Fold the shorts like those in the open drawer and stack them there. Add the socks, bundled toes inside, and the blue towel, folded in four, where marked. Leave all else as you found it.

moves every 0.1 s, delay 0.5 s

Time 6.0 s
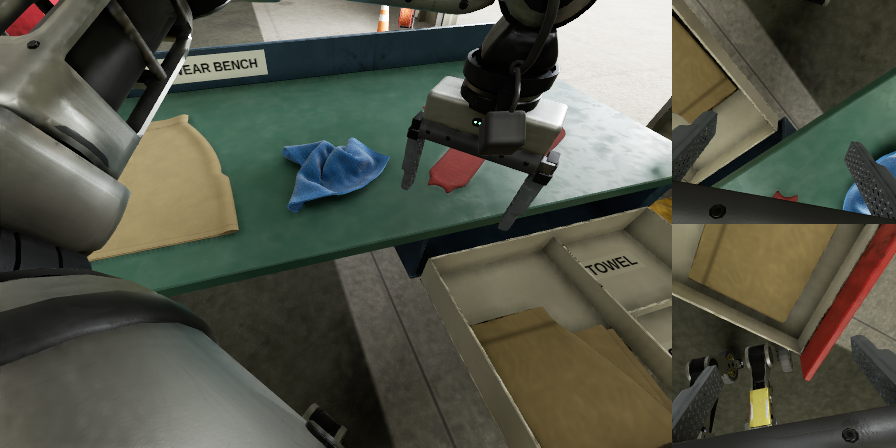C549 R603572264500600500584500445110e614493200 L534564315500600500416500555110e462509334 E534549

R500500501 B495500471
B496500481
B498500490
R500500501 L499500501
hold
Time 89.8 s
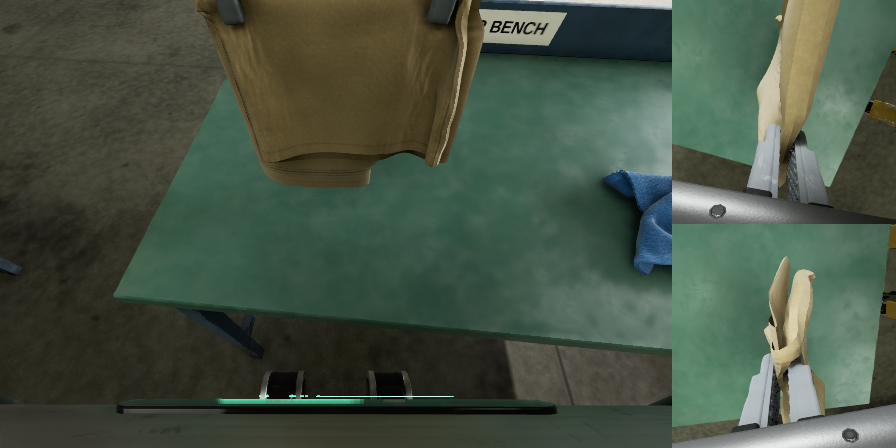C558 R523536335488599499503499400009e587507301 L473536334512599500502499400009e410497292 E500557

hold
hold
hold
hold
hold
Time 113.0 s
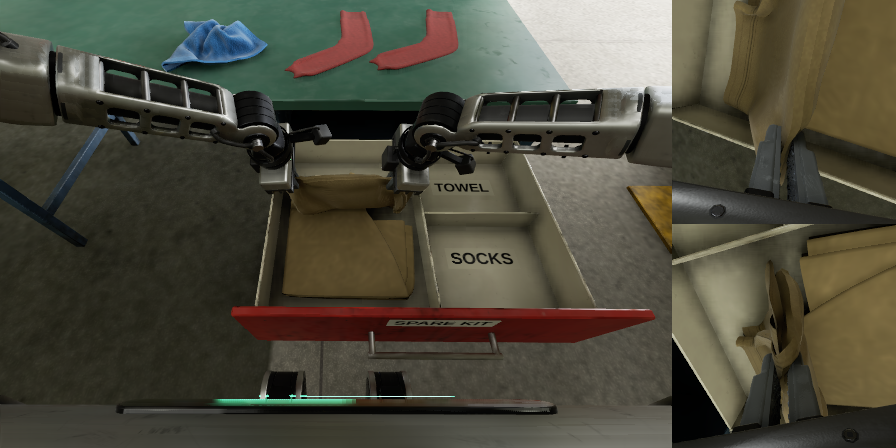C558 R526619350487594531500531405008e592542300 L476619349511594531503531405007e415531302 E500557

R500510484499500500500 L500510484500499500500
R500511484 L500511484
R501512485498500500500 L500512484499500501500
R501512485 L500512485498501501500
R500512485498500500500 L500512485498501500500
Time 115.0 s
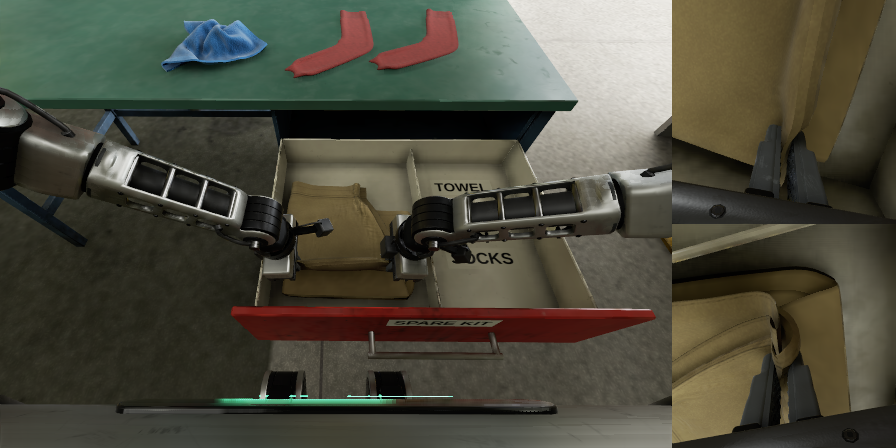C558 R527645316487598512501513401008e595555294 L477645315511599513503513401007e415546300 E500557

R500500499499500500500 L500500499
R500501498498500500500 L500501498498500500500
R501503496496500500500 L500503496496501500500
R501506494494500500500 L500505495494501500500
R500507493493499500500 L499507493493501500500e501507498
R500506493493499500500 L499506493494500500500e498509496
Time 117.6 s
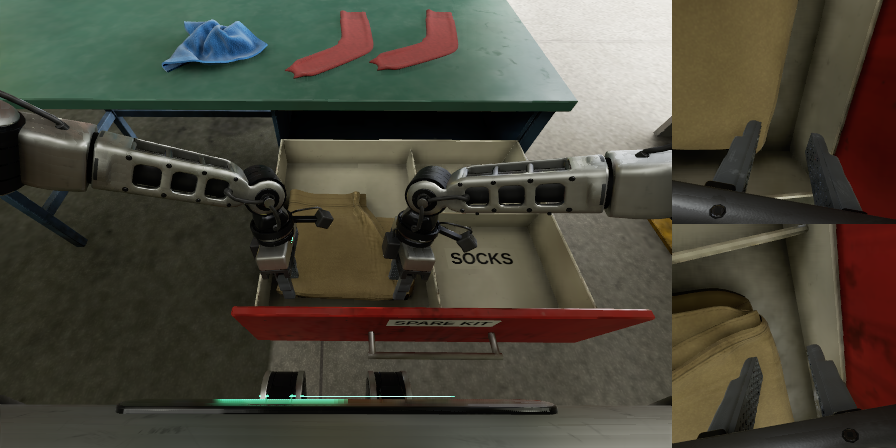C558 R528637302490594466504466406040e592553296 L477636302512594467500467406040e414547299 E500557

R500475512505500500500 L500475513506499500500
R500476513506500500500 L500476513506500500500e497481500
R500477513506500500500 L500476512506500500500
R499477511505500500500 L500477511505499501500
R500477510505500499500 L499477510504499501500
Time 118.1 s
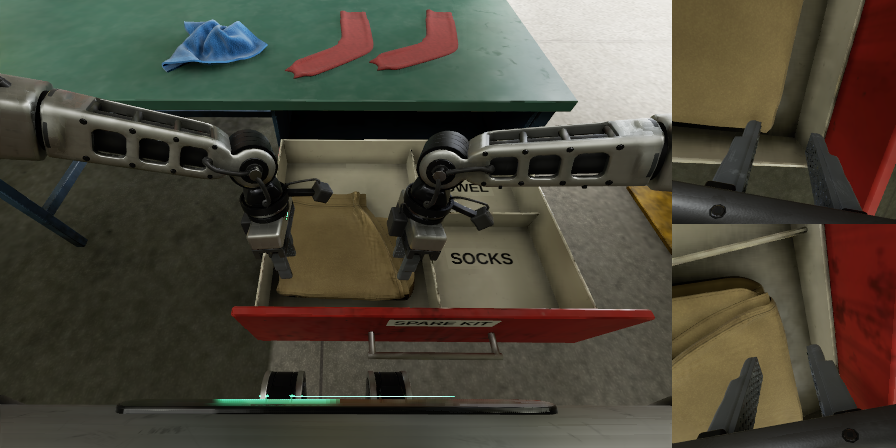C558 R528622307489596476503476403040e596544297 L477622306512596477501477403040e410537299 E500557

R504477508504500498500 L497477508504500502500
R506478508503500498500 L495478507503500503500
R509478508502500497500 L492479507502500503500
R513479507502500497500 L490479507502500503500
R515479507503500497500 L487479506503500503500
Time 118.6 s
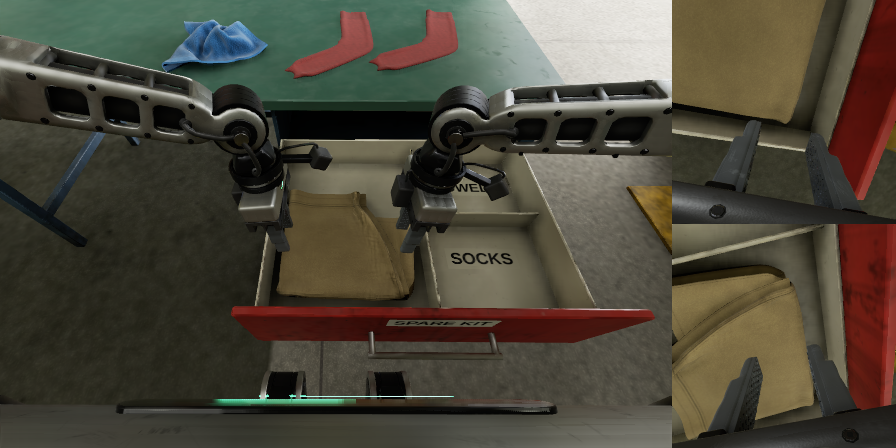C558 R527609314489598486503486401040e598537297 L477609313512599488502488401040e407527299 E500557

R518479507503499497500 L485479506503500503500
R520480507502499497500 L484480506502499503500
R521481506502500497500 L483480505502499503500
R519483505502500497500 L484483504502500503500
R517485504502500498500e508488491 L486486503502500502500
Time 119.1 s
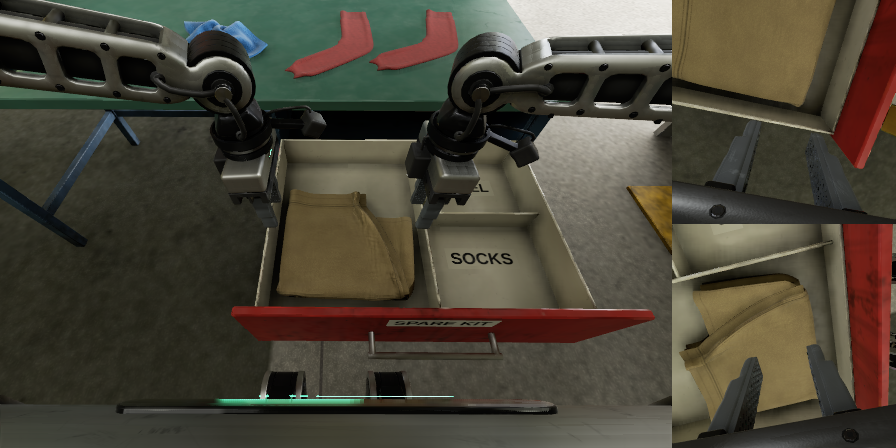C558 R532597318494599492503492400040e601530296 L473596317507600493503493400040e405520297 E500557

R514489503501500498500e506491493 L489489503501500502500e495491494
R509493502501500498500 L493493502
R505497501 L497497501
hold
hold
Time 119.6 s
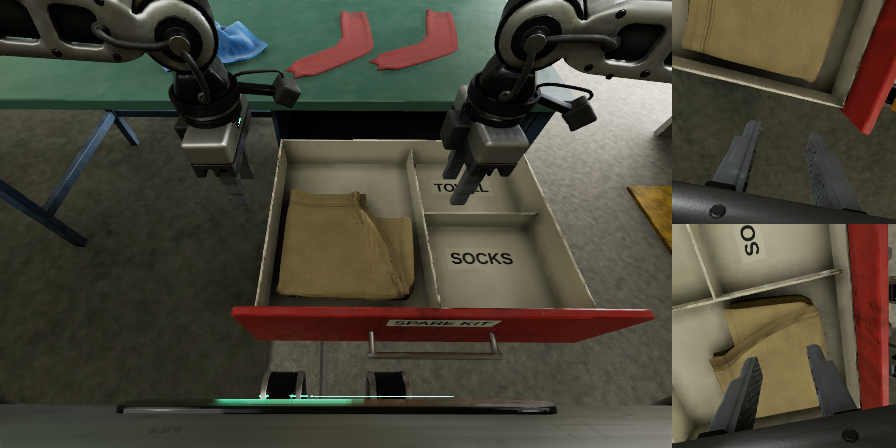C558 R543586322499600497503497400040e607525291 L464586320501600498504498400040e400514292 E500557

L500500500501500500500
hold
hold
hold
hold
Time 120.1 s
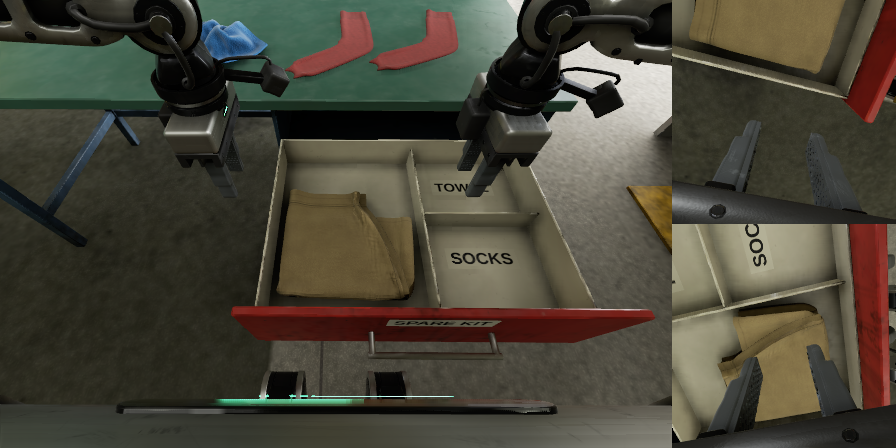C558 R546583322501600498503498400040e609522289 L461583320500600498504498400040e398511290 E500557

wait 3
R504494499500500500503 L493494499500500500503
R509487498500500500507 L485487498500500500507
R514480496 L478481496
R517476495501500501504 L472477495500500500504
R518475494 L470475495
R518474495501500500505 L470475495500500501505
R518475495 L469475495
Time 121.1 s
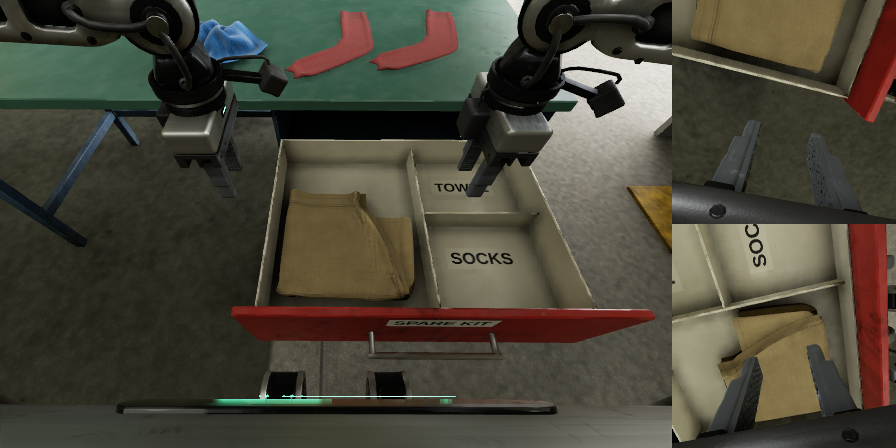C558 R547582322501600498503498400043e609522288 L460582320500600499504499400043e397511289 E500557

R518475495500500500503 L470475495500500500503
R516478495 L474478496
R513482496 L478482497e491498483
R510487497500500500500 L483487497
R507490498 L489491498
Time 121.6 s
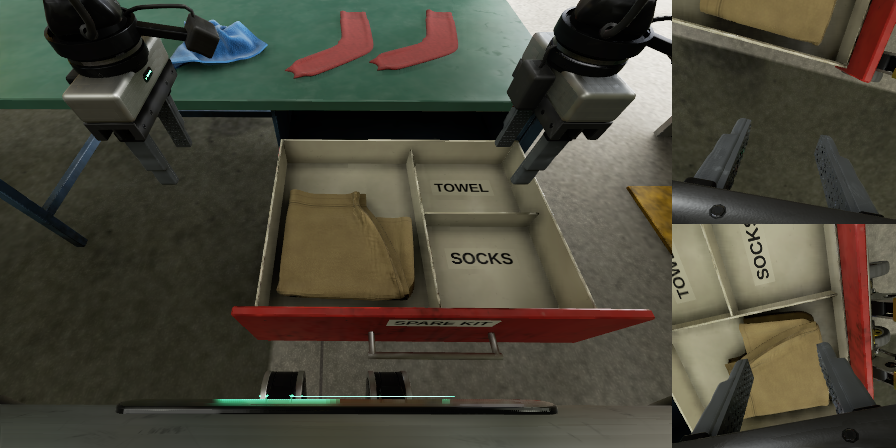C558 R556569320500600500503500400056e616518280 L445569317500600500504500400056e386509276 E500557

L494495499
R501499500
hold
hold
hold
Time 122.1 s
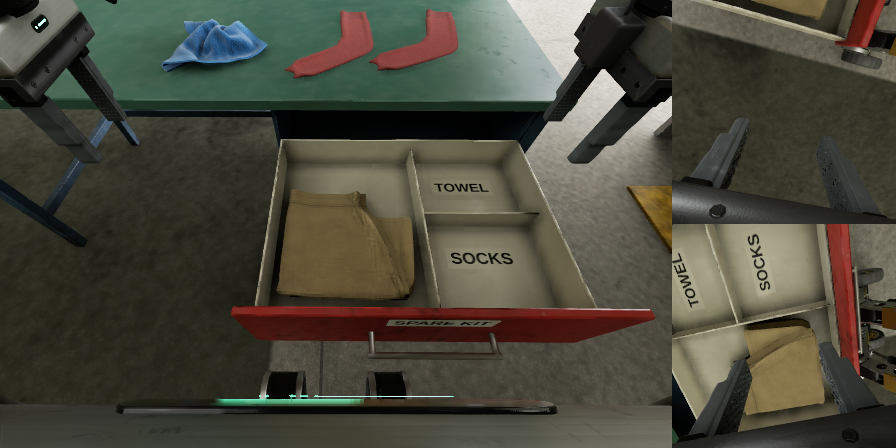C558 R564558318500600500503500400059e620516273 L432558314500600500504500400059e379509265 E500557

hold
R500501501
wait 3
B496500504
B485500517
B471499533
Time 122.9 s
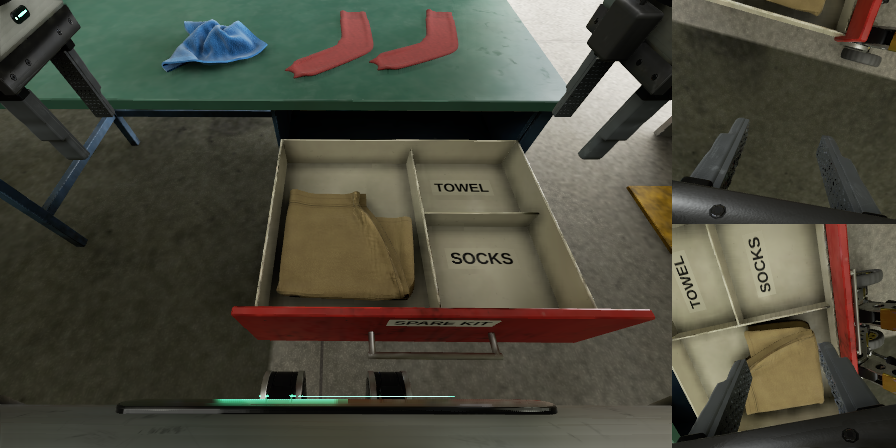C558 R565557318500600500503500400059e620516273 L430557314500600500504500400059e379509264 E500557

R498498498 B458498548
L499499498 B449497559
B444497565
B445497564
R500500500 B451497557
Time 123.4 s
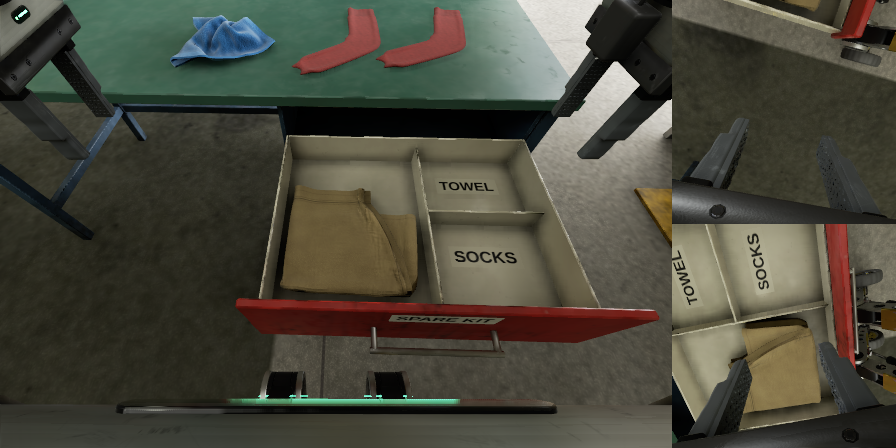C558 R565557318500600499503499400059e620516272 L430557314500600499504499400059e379509267 E500557

R501501501500499500500 B461498546
B473499532
R501501501500500500500 B488500515
L501501502 B499500506
R501501501 B502500507
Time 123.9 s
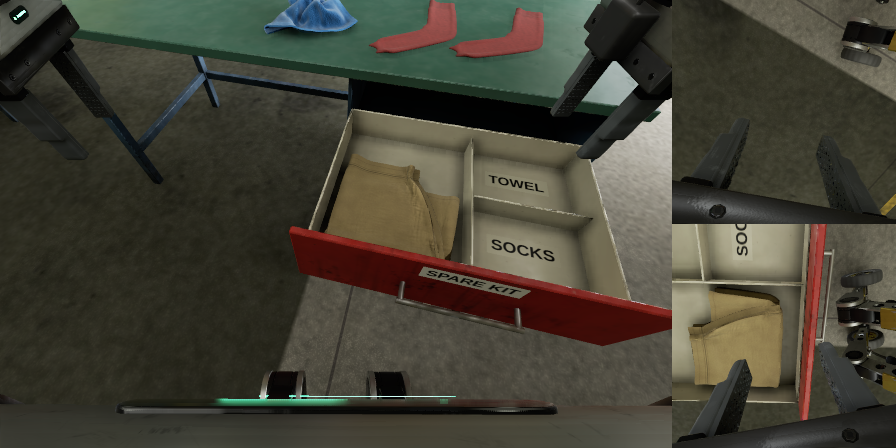C558 R565557318500600500503500400059e620516274 L430557314500600500504500400059e379509264 E500557

B501500515
B500500524
R499500500 B499500532
L499500500 B499500539
B500500545
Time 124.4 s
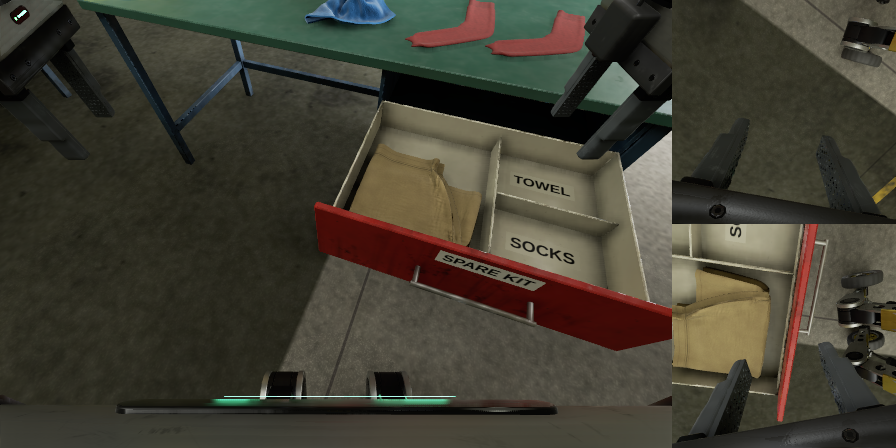C558 R565557318500600500504500400059e620516272 L430557314500600500504500400059e379509264 E500557

B500500551
R500500501 B500500557
B500500562
B500500567
R499500500 B500500571
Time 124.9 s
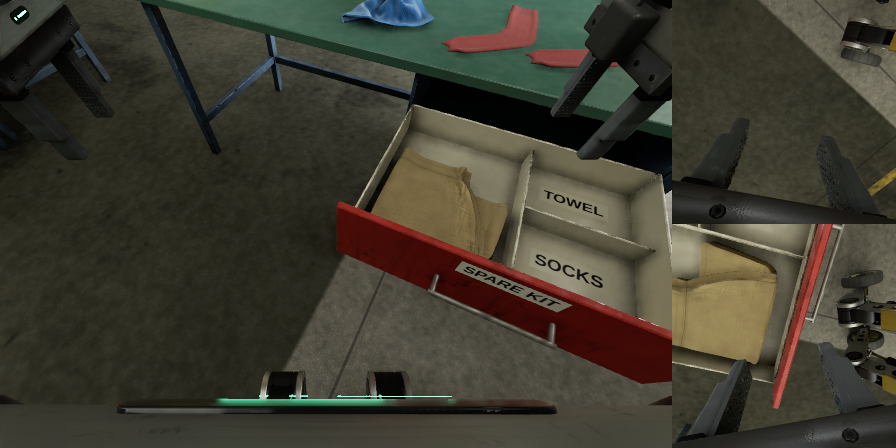C558 R565557318500600500504500400059e620516273 L430557314500600500504500400059e379509264 E500557

B500500574
B500500577
L500500499 B500500579
B500500580
B500500581
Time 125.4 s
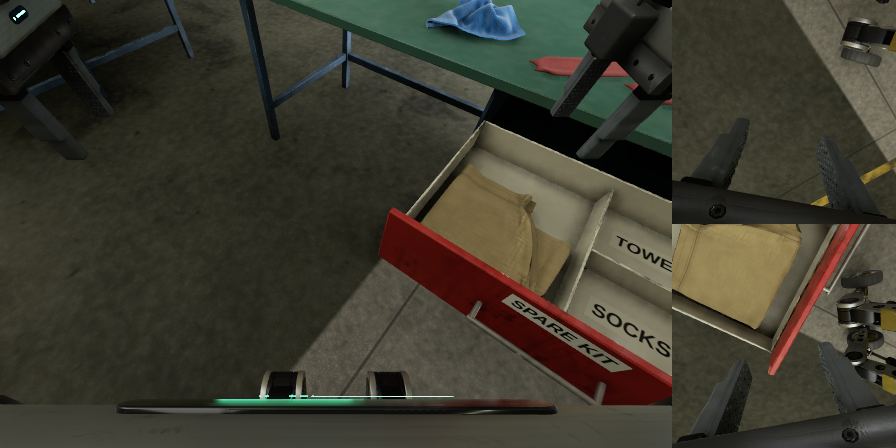C558 R565557318500600500504500400059e621516270 L430557314500600500504500400059e380509267 E500557

B500500582
B500500581
B500500580
B500500578
B500500575
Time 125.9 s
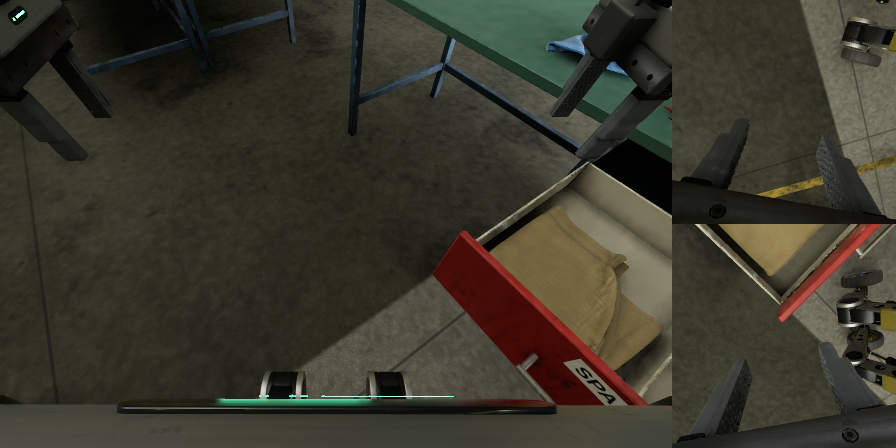C558 R564557318500600500504500400059e621516270 L430557314500600500504500400059e380510268 E500557

B500500571
B500500567
B500500563
B500500558
B500500552
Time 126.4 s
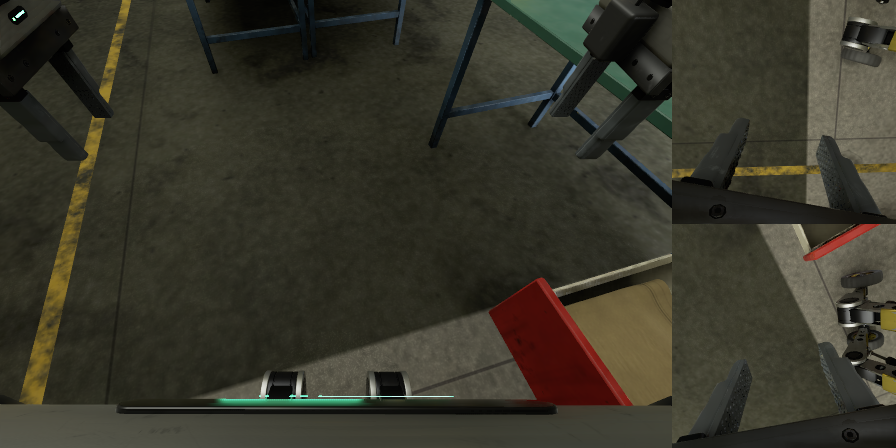C558 R564557318500600500504500400059e621516270 L430557314500600500504500400059e380510267 E500557

R501500500 L500500501 B500500546
B500500540
B500500533
B500500526
L501500500 B500500519
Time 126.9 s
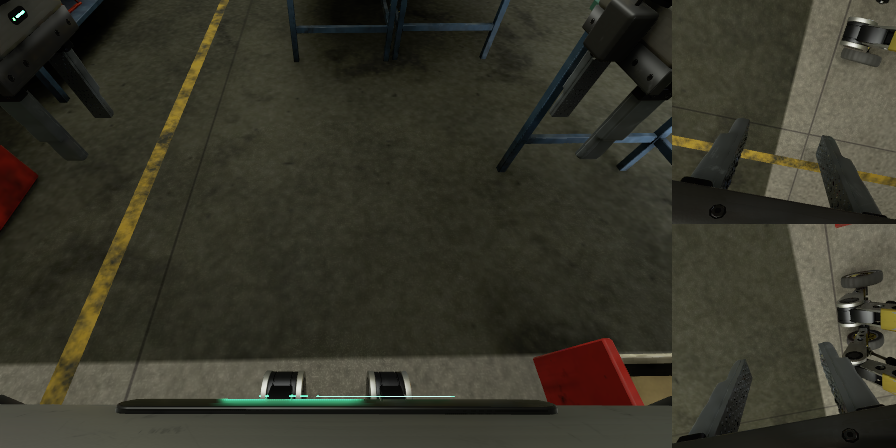C558 R564557318500600500504500400059e621516271 L430557314500600500504500400059e380510266 E500557

B500500511
R501500499
B503500497
B507500490
B512500484
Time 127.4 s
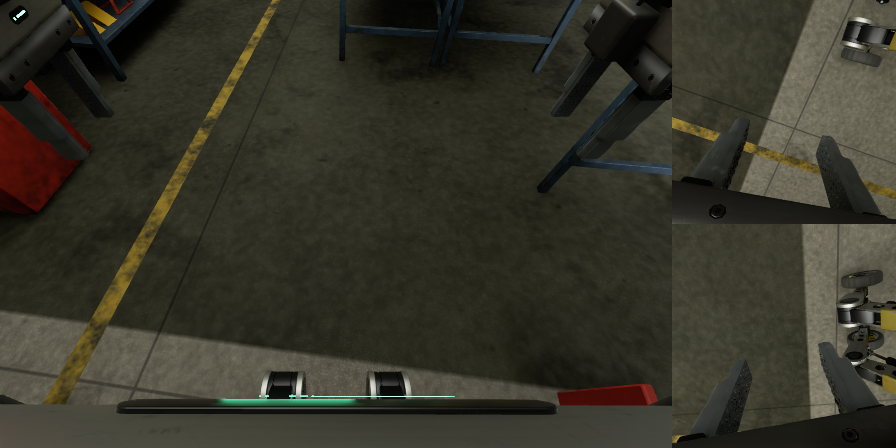C558 R565557318500600500504500400059e620516272 L430557314500600500504500400059e379509265 E500557

B516500478
L501500501 B521500472
B526499466
B530499460
B533499454
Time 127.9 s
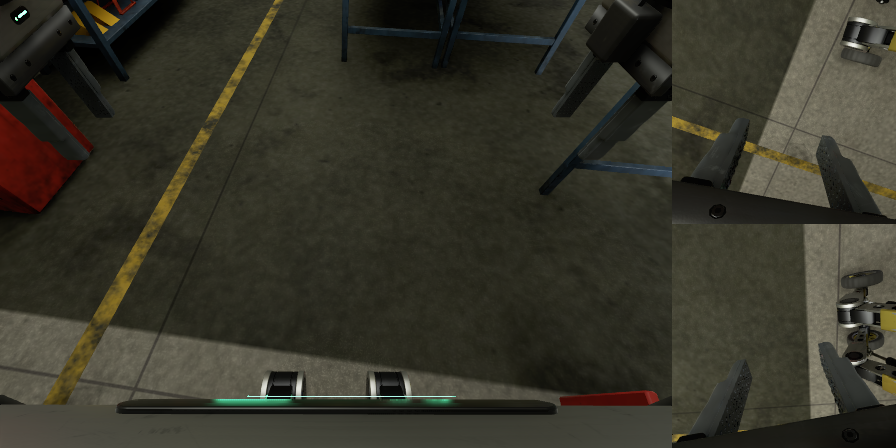C558 R565557318500600500504500400059e620516273 L430557314500600500504500400059e379509263 E500557

R501500500500501500500 L500500500500501500500 B537498449
B541498445
L501500501 B544497440
B547497436
B550497432
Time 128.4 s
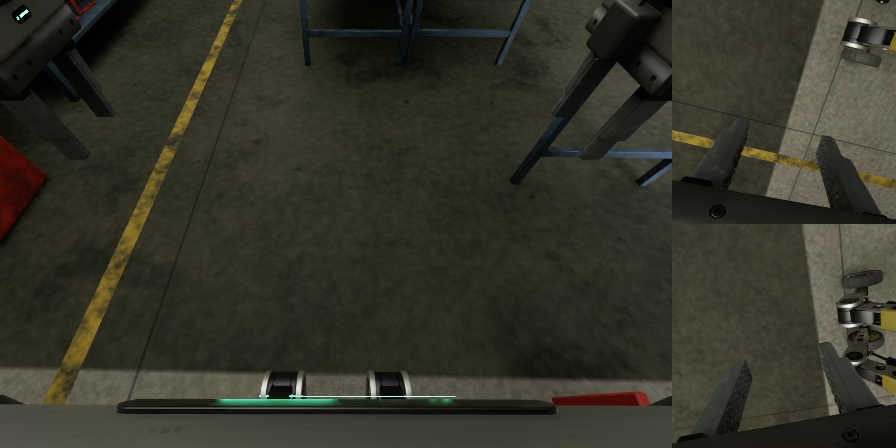C558 R565557318500600500504500400059e619516273 L430557314500600500504500400059e378509260 E500557

B552497428
B555496425
R501500499 B557496423
L501500501 B558496421
B559495419
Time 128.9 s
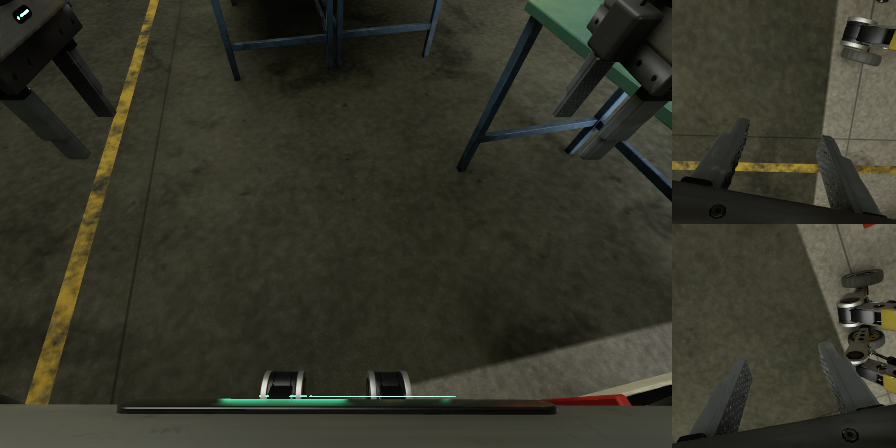C558 R565557318500600500503500400059e620516273 L430557314500600500503500400059e379509265 E500557

B560495418
B561495417
B561495417
B561496417
B560496418
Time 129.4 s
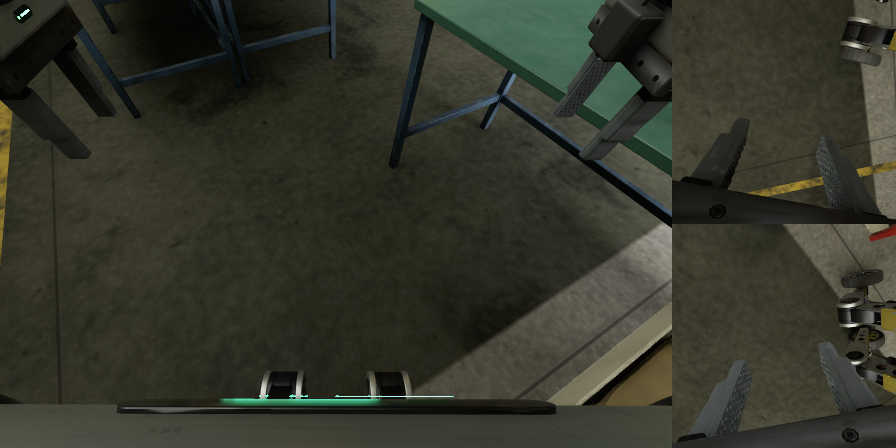C558 R565557317500600500503500400059e619516273 L431557315500600500503500400059e378509257 E500557

B559495419
B558495421
B556496423
B554497426
B552497429
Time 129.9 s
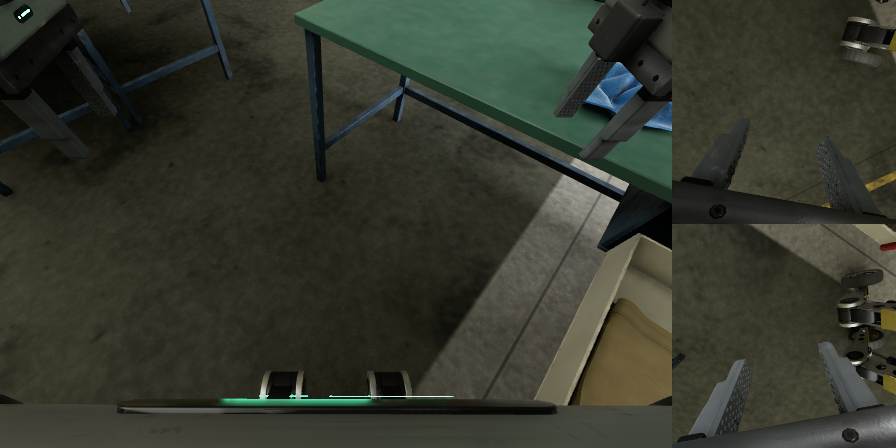C558 R565557317500600500503500400059e619516273 L431557315500600500503500400059e378509257 E500557

B550497432
B547497436
R500500500 B544497440
B540498445
B537498450
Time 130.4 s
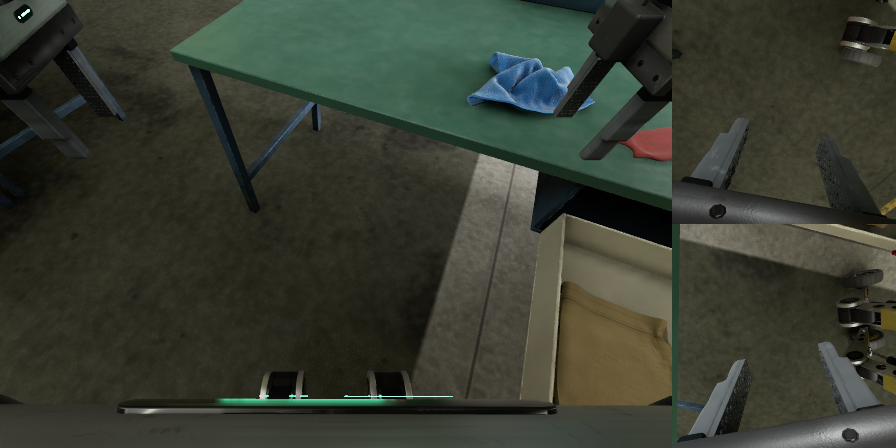C558 R565557317500600500503500400059e620516272 L431557315500600500503500400059e379509265 E500557

L499500499 B533499455
R500500500 B529499460
B525499466
B520499472
B516500478
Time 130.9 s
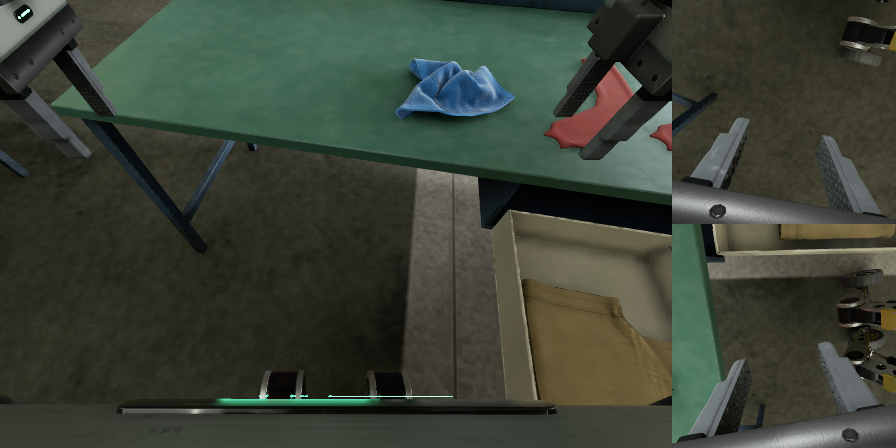C558 R565557317500600500503500400059e619516273 L431557314500600500503500400059e378509260 E500557

B511500484
R499500500500499500500 L499500499 B507500491
R499500500 B504500497
B507500500
B517500500
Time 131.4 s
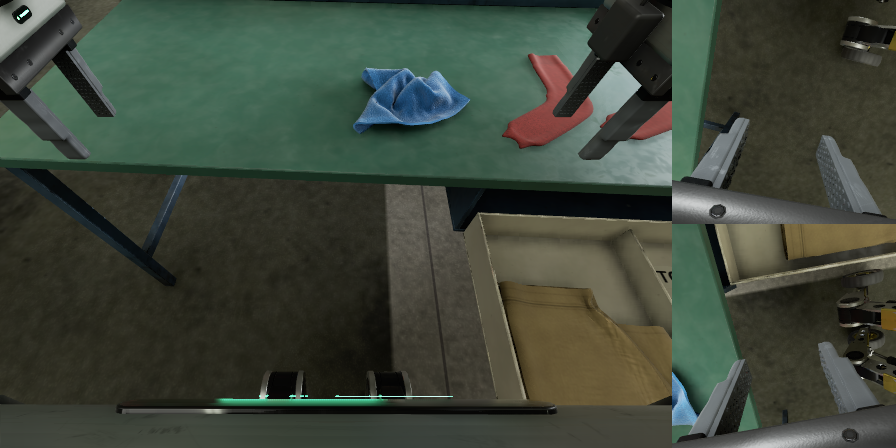C558 R565557317500600500503500400059e620516273 L430557314500600500503500400059e379509262 E500557

B530500500
B542500500
B551500500
B557500500
B561500500
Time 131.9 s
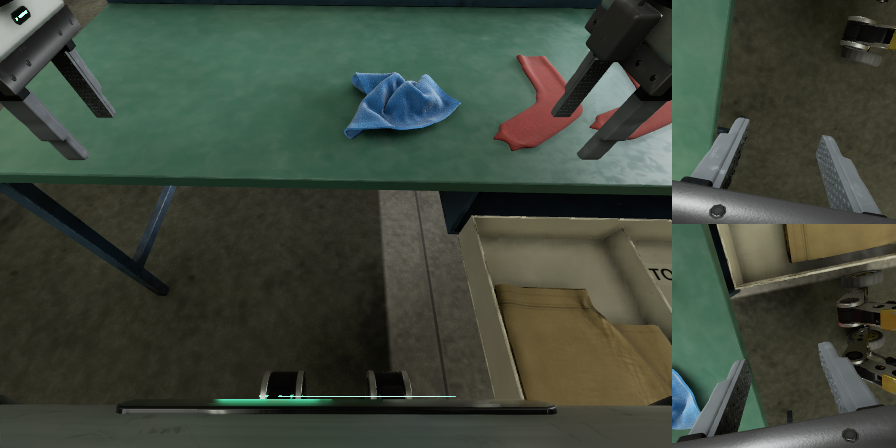C558 R565557318500600500504500400059e620516273 L430557314500600500503500400059e379510264 E500557

B563500499
B563500499
B561500500
B556500500
B549500500
